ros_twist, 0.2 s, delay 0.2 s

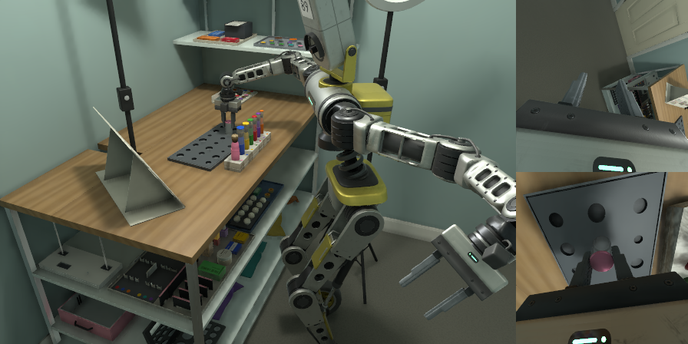R 379 -535 860, 0 0 -100, -89 45 0, 33. L 63 757 1089, 71 4 -70, 45 -80 41, 50. Base. Camera 360 1239 1606, -6 -87 -49, -100 7 0

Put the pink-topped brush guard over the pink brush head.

right_twist: {linear: {x: -0.001, y: 0.008, z: 0.075}, angular: {x: 0.00, y: 0.00, z: 0.00}}
right_gripper: {position: 0.000}
left_twist: {linear: {x: 0.000, y: 0.000, z: 0.000}, angular: {x: 0.00, y: 0.00, z: 0.00}}
left_gripper: {position: 0.050}
cmd_vel: {linear: {x: 0.000, y: 0.000}, angular: {z: 0.00}}
